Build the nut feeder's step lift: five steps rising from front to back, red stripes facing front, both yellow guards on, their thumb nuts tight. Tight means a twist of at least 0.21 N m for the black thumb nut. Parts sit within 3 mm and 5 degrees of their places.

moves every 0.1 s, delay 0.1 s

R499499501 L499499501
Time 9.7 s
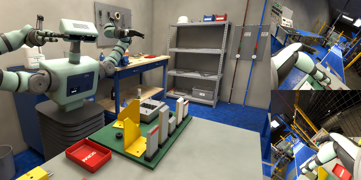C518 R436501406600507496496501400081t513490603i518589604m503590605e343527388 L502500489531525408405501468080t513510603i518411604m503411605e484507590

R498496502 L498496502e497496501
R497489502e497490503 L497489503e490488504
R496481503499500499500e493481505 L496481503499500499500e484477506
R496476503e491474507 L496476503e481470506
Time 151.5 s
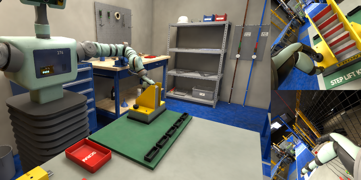C518 R431471367600508501501501400081t513490603i518589604m503590605e326486354 L521581471494599484409501540037t512482604i517430606m503435606e485525559

L515498483i500505500m501508499
L521497497i500501500m500503499
L515499514i500498500
L510500523m500499500
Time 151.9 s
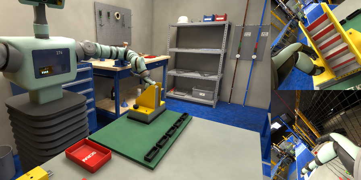C518 R430471366600507501501502400081t513490603i518589604m503590605e326486354 L525580464493599484409500541031t512483604i518440605m503439605e489530553

L509499526
L498499524t493494499
L481499518t494491499
L477499503t498497500
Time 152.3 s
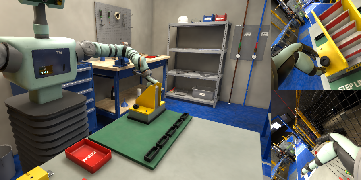C518 R430471366600507502501502400081t513490603i518589604m503590605e326486354 L527581473493598484409500541034t514485605i518438605m503438605e485524560

L484498486t500499500
L487498477t501501500
L487499473t501501500i501508500
L498499475i501511499
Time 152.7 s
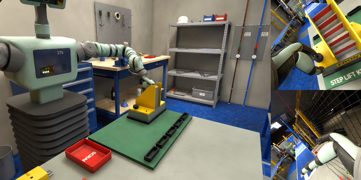C518 R431471367600508501501501400081t513490603i518589604m503590605e326486354 L521581471494599484409501540037t512482604i517430605m503435606e485526559

L515498482i500505500m501508499
L520498498i500501500
L515499514i500498500m500501500
L510499523
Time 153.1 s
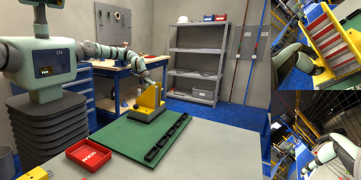C518 R430471366600507501501502400081t513490603i518589604m503590605e326486354 L525581464493599484409500541031t513483604i518440605m503439605e489531553

L510498526i500499500
L509498520t493493500
Lt494491499
Lt498497500
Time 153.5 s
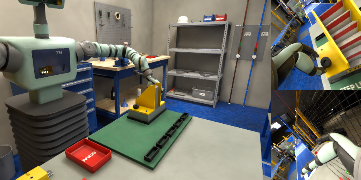C518 R430471367600507502501502400081t513490603i518589604m503590605e325486354 L529581473493598484409501541034t514485605i518438605m503439605e485526559

hold
Lt501501500
L498498501
L494498503
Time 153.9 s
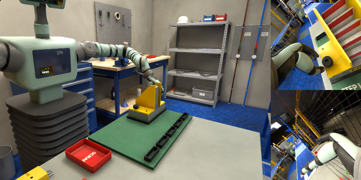C518 R430471366600507501501502400081t513490603i518589604m503590605e326486354 L530581473493598484409500541031t512482604i518438605m503439605e485526559

L482499508
L473499507500500501500
L478498494
L487498482
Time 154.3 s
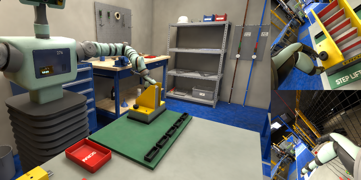C518 R430471367600507501501502400081t513490603i518589604m503590605e326486354 L523581475493598484409500541032t512483604i517438605m503439605e483522562

L488498474i501507500
L491498473i502512500
L505499477i501511499m502507499
L519498489i501503499m501508498
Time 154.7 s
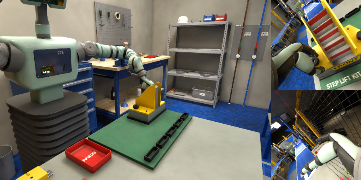C518 R431471367600508501501501400081t513490603i518589604m503590605e326486354 L520581468493598484409500540037t513483604i517435606m502431606e487529556

L518498506i500499500m500502499
L513499519
L510499525
L505499526t494496500i500499500m500499501
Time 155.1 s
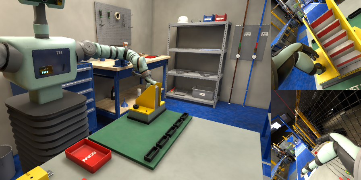C518 R430471366600507501501502400081t513490603i518589604m503590605e325486354 L526581466492598484409499541032t516484605i518440605m503440605e488529555

L489499521t493492499
L476500510t498496500
L480498494t500499500
L487498481
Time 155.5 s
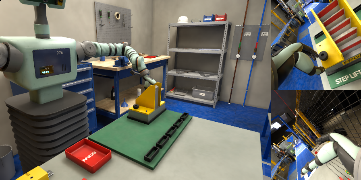C518 R431471367600507501501502400081t513490603i518589604m503590605e326486354 L523581475493598484409500541032t512483604i517438605m503438606e483523562

L487498474i501505500
L491498473i502511500
L505499478i501511499m502507498
L519498489i501503500m501508498
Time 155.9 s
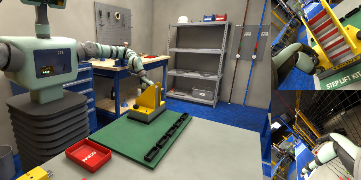C518 R431471367600508501501502400081t513490603i518589604m503590605e326486354 L520581467492598484409499541035t512483605i517437606m503433606e487530556

L518498506i500499500m500502500
L512499519
L510499525m500499500
L505499526t494497499m500499500
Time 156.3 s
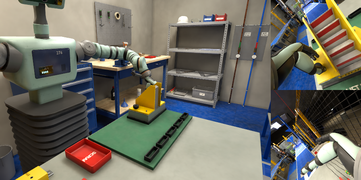C518 R430471366600507501501502400081t513490603i518589604m503590605e325486354 L526581466492598484409499541032t516484605i518440605m503439605e487530555

L489499520t493492499
L476499510
L480498494t500499500
L487498481
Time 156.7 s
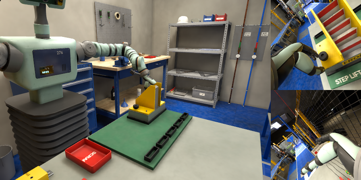C518 R431471367600507501501502400081t513490603i518589604m503590605e326486354 L523581475493598484409500541032t512483604i517438606m503438605e483523562

L487499474
L491499474i502511499
L505499478i501510499m502507499
L519498489i500503500m501508499
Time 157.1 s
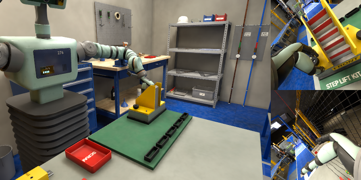C518 R431471367600508501501501400081t513490603i518589604m503590605e326486354 L520581468493598484409500541037t512483604i517435606m502431606e487530556

L518498506i500499500m500502499
L513499519
L510499525m500499500
L505499526t493497499
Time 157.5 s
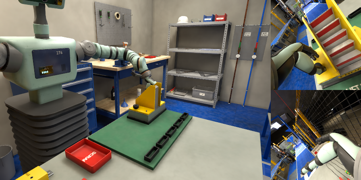C518 R430471366600507501501502400081t513490603i518589604m503590605e325486354 L526581467492598484409499541034t518486605i518439605m504439605e487530555

L489499521t492492499
L476499510t498496499
L479498494t500499500
L487498481
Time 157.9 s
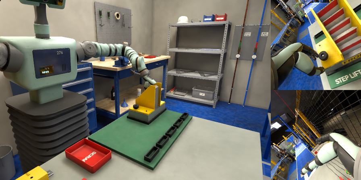C518 R431471367600507502501502400081t513490603i518589604m503590605e326486354 L524581475492598484409500541032t511483604i518439605m504438605e483523562

L487499473i501506500
L491499473i502511500
L505499479t501500500i501510499m501507499
L519498489i501502500m501507499
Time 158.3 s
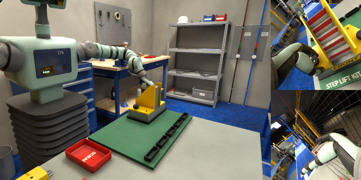C518 R431471367600508501501501400081t513490603i518589604m503590605e326486354 L520581468493598484409500540037t512483604i517435605m502431606e487531556

L518498506i500499500m500502500
L513499520
L510499525m500499500
L505499526t493498500
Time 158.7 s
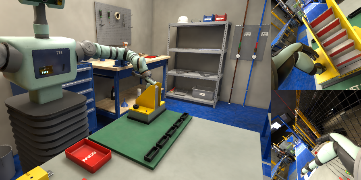C518 R430471366600507501501502400081t513490603i518589604m503590605e325486354 L526581466492598484409499541032t517484604i518439605m504439605e487531555

L490499522t489493500
L477499512
L479498495t499498500
L486498481t501500500
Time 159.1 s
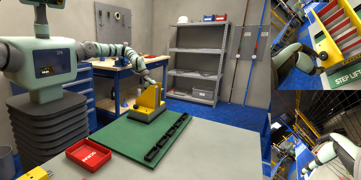C518 R431471367600507501501501400081t513490603i518589604m503590605e326486354 L523581476493598484409500541032t512483605i518438605m504438605e483524562

L487499473
L490498471i504510500
L504498475i502511499
L518498487i501504500m501508499
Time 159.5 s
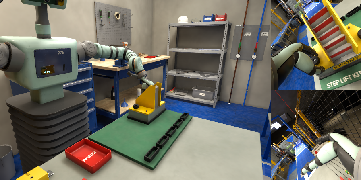C518 R431471367600508501501501400081t513490603i518589604m503590605e326486354 L520582467492598484409499540036t513483605i517436606m502432606e487531556

L518498506i500499500m500502500
L513498520
L510499526
L509499524t493497500
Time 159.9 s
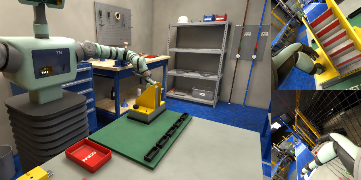C518 R430471366600507501501502400081t513490603i518589604m503590605e325486354 L526581467492598484409499541034t519485605i518439605m503439605e487531555

L506499515500500499500t490493499
Lt495495499
L500499500t499498500
Lt501500500
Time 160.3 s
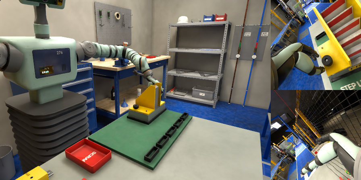C518 R430471367600507501501502400081t513490603i518589604m503590605e326486354 L529581474493598484409500541032t512483605i518438605m503439605e485527559

hold
hold
L498499501
hold
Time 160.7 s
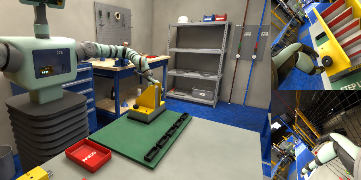C518 R430471366600507501501502400081t513490603i518589604m503590605e326486354 L529581473493598484409500541031t513483604i518438605m503439605e485527559

hold
L488499493500492500500
L478499487500484500500
L484498490500482500500
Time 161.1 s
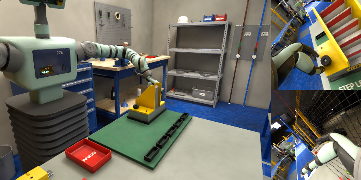C518 R430471367600507501501502400081t513490603i518589604m503590605e326486354 L527582472493598484407500536031t513483604i518438605m503439605e485528559

L494497496500482500500
L498498500500482500500
L499499501500484500500
L499499501501490500500
